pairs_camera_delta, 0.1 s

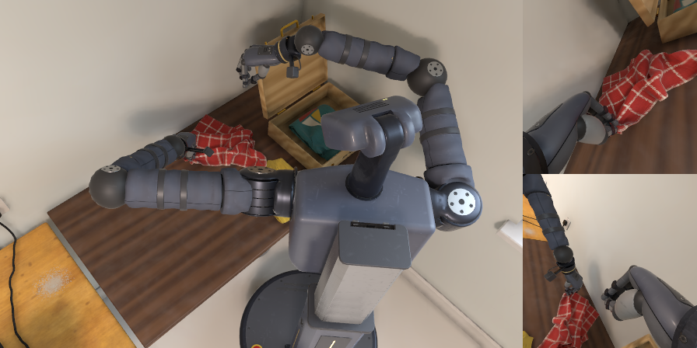R -39 -255 1261, -29 50 81, -94 -31 -15, 0, tips 13 44 121, 23 50 126, 3 51 126, -13 51 122, -27 53 109. L -234 -58 1504, -3 52 85, -11 84 -52, 0, tips 14 -40 124, 22 -51 126, 5 -49 126, -13 -47 122, -27 -49 109. Base. Camera 1266, 4 -57 -82

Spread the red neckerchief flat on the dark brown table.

R: grip=+1 thumb thumb_x=+1 thumb_y=+1 thumb_z=+0 index index_x=+1 index_y=+1 index_z=+0 middle middle_x=+0 middle_y=-2 middle_z=-1 ring ring_x=+0 ring_y=+0 ring_z=+0 little little_x=+0 little_y=+0 little_z=+0 | L: position x=-17 y=+12 z=-10 rotation rx=-0.1 ry=+0.3 rz=+0.4 thumb thumb_x=+6 thumb_y=-39 thumb_z=-22 index index_x=-4 index_y=+24 index_z=-12 middle middle_x=+0 middle_y=+12 middle_z=-7 ring ring_x=+0 ring_y=+0 ring_z=+0 little little_x=+0 little_y=-1 little_z=+0 | base forward=+0 left=+0 turn_left=+0.0
